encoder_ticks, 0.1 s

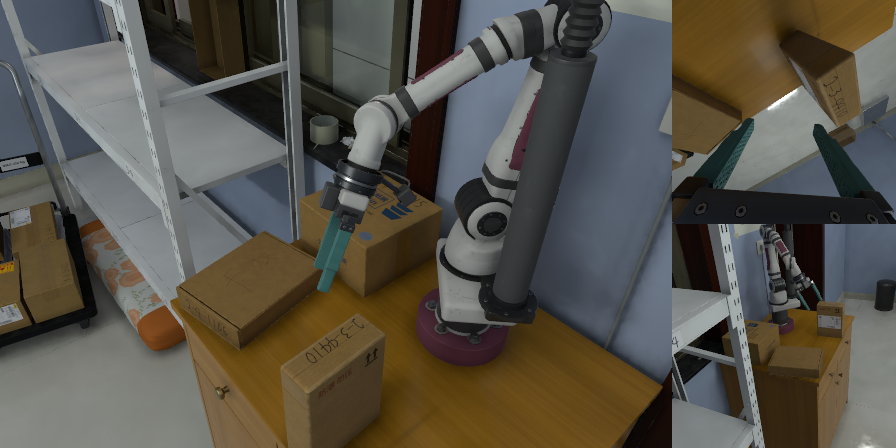R joints -9 -19 143 20 44 -33, 250 119 237, 30 37 -88, -19 93 33, 80. Camera 169 717 768, 8 -80 -59, -99 -10 0
1945,1833,3677,2276,2550,1678,80

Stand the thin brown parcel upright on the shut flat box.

1834,1836,3659,2205,2528,1741,80
